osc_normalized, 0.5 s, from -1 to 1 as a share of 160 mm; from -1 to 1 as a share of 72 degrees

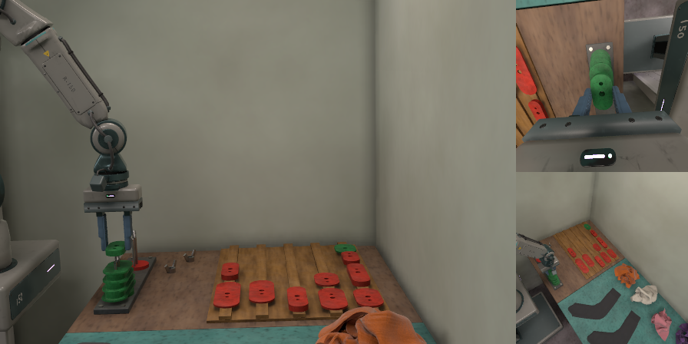R 346 28 120, 0 1 -100, -100 0 0, 37. Base. Camera 655 -1321 478, -1 99 -16, 100 0 -3

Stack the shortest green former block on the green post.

[-0.002, 0.002, -0.042, 0.000, 0.000, 0.000, 0.48, 0.000, 0.000, 0.000]
